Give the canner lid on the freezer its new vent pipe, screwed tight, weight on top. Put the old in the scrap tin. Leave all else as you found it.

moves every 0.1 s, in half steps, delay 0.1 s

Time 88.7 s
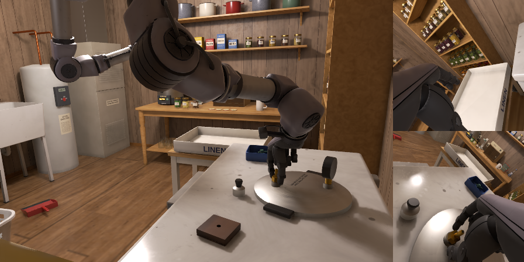C513 R551573423501600499477501597015t515525624i522567625m505543574r489540566l473537559e493494374 L472523574517598514410521461096t515512623i526395624m505394625r484394622l460398603e382496508

R499498504501386502500
R499498502499386502500t501501500i500499500
R497498503499388502500t501504500i500496500
R496498501499390502500t500504500
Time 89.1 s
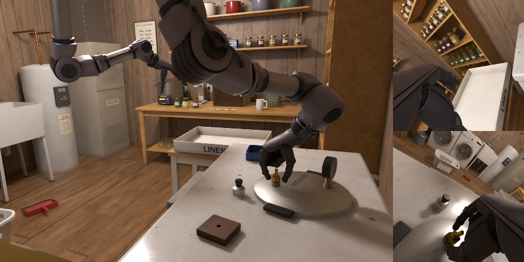C513 R551572424501600501412501548015t515526624i522567625m505543574r489540566l473537559e505492396 L472523574517598514410521461096t515512623i526395624m505394625r484394622l460398603e382496508

R497496503496406501500t500504500i500496500
R498496501496430501500t500503500i500496500
R498498499498462501500t500503500i500495500
R500500500t500499500i500495500
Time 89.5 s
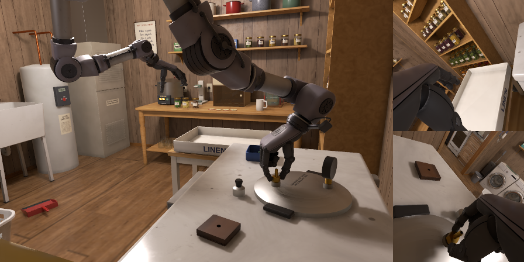C513 R550572424500600501401500489008t515530624i522562626m505543574r489540566l473537559e506491409 L472523574517598514410521461096t515512623i526395624m505394625r484394622l460398603e382496508

R500500500498498501500t500502500i500497499
Rt501508498i500493497m500500498r500500498l500501499
Rt501513496i499489495m500500497r500500497l500500497
R502500499500506500500m500500497r500500497
